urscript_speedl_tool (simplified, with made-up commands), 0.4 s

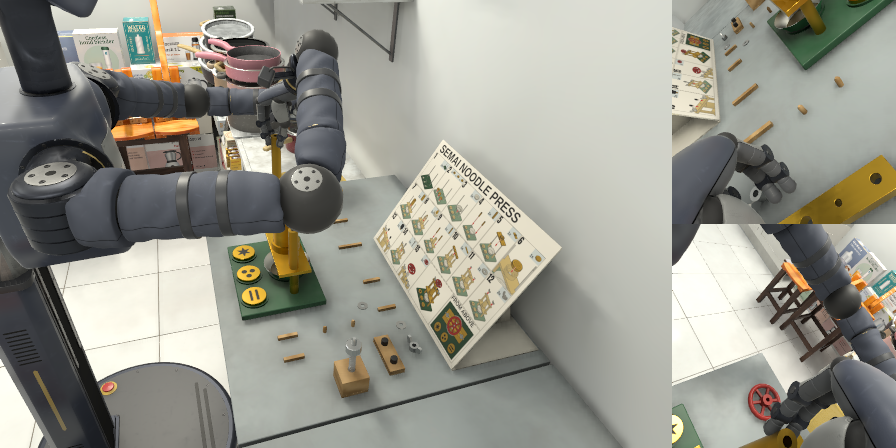R -111 421 898, 0 100 1, -74 0 68, 10, tips 15 32 124, 24 56 125, 5 58 125, -10 42 56, -22 42 51. L -46 680 1178, 0 100 1, -31 -1 95, 40, tips 15 -20 124, 23 -75 125, 6 -74 125, -10 -41 66, -21 -39 60. Base. Camera 726, 2 57 82, 100 -4 0

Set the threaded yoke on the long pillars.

right: speedl(in_tool([0.001, 0.002, 0.025, -0.02, -0.05, 0.00]), a=5)
right: rq_move(255)
right: set_thumb([-0.003, -0.002, 0.002])
right: set_index([0.000, 0.000, 0.000])
right: set_middle([0.000, 0.000, 0.000])
right: set_ring([0.000, 0.000, 0.000])
right: set_little([0.000, 0.000, 0.000])
left: speedl(in_tool([0.000, 0.000, 0.000, 0.00, 0.00, 0.00]), a=5)
left: rq_move(148)
left: set_thumb([0.000, 0.000, 0.000])
left: set_index([0.000, 0.000, 0.000])
left: set_middle([0.000, 0.000, 0.000])
left: set_ring([0.000, 0.000, 0.000])
left: set_little([0.000, 0.000, 0.000])
set_base([0.000, 0.000, 0.000])
